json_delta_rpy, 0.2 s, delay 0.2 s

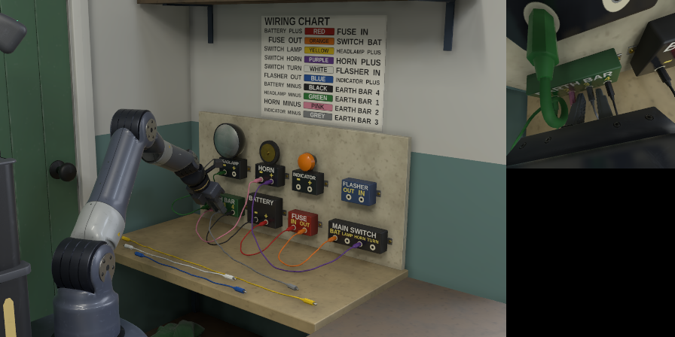R 718 212 850, 65 0 -76, -1 -100 0, 22. Base. Camera -749 -1180 1432, 74 63 -22, 65 -76 0

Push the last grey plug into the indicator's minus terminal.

{"arm": {"position": {"x": -21.8, "y": -0.1, "z": 3.7}, "rotation": {"roll": -0.1, "pitch": 0.0, "yaw": -0.3}}}
